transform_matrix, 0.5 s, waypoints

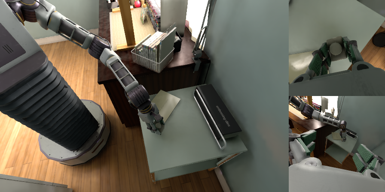R 467 -192 406, 28 91 -31, 95 -31 -4, 112. L 752 231 76, 38 2 -93, 7 -100 0, 45. Camera 915 -31 756, -39 46 -80, 83 56 -8
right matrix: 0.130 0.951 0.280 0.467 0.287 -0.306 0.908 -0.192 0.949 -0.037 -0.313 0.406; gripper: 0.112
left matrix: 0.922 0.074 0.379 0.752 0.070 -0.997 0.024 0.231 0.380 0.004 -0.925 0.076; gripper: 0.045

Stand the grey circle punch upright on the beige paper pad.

right matrix: 0.129 0.951 0.281 0.467 0.288 -0.307 0.907 -0.192 0.949 -0.036 -0.313 0.406
left matrix: 0.711 0.628 0.318 0.713 0.558 -0.778 0.288 0.321 0.428 -0.027 -0.903 0.078; gripper: 0.035
